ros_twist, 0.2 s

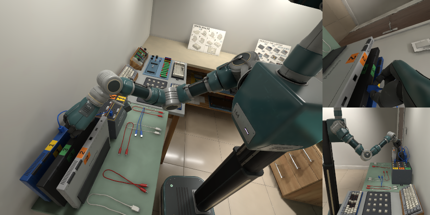R 662 -13 236, 50 -5 -87, 25 96 9, 2, tips 13 36 124, 15 61 126, 7 45 63, -10 43 56, -22 42 51. Base. Camera 440 329 716, -14 -72 -68, -99 4 16

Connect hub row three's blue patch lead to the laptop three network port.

twist: {linear: {x: -0.019, y: 0.004, z: 0.045}, angular: {x: 0.00, y: 0.00, z: 0.00}}
gripper: {position: 0.003}
thumb: {thumb_x: -0.007, thumb_y: -0.029, thumb_z: 0.006}
index: {index_x: -0.003, index_y: 0.028, index_z: 0.007}
middle: {middle_x: 0.000, middle_y: 0.000, middle_z: 0.000}
ring: {ring_x: 0.000, ring_y: 0.000, ring_z: 0.000}
little: {little_x: 0.000, little_y: 0.000, little_z: 0.000}
cmd_vel: {linear: {x: 0.001, y: 0.000}, angular: {z: -0.01}}
